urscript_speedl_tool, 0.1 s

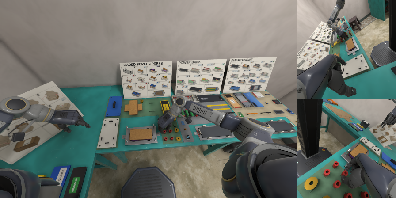R 107 642 269, 6 99 -16, -92 0 -39, 6, tips 15 32 124, 15 62 125, 6 43 74, -10 40 66, -22 40 59. L -367 496 223, 1 100 0, -97 1 -26, 54, tips 15 0 124, 15 -94 125, 6 -44 74, -10 -40 66, -21 -40 59. Base. Camera 666, 0 76 65, 100 0 0

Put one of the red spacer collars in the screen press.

speedl(in_tool([0.000, 0.000, 0.000, 0.00, 0.00, 0.00]), a=5) # right
rq_move(255) # right
set_thumb([0.007, 0.042, -0.009]) # right
set_index([0.010, -0.044, -0.009]) # right
set_middle([0.000, 0.000, -0.010]) # right
set_ring([0.000, 0.000, -0.010]) # right
set_little([0.000, 0.000, -0.020]) # right
speedl(in_tool([0.000, 0.000, 0.000, 0.00, 0.00, 0.00]), a=5) # left
rq_move(111) # left
set_thumb([0.000, 0.000, 0.000]) # left
set_index([0.000, 0.000, 0.000]) # left
set_middle([0.000, 0.000, 0.000]) # left
set_ring([0.000, 0.000, 0.000]) # left
set_little([0.000, 0.000, 0.000]) # left
set_base([0.000, 0.000, 0.00])
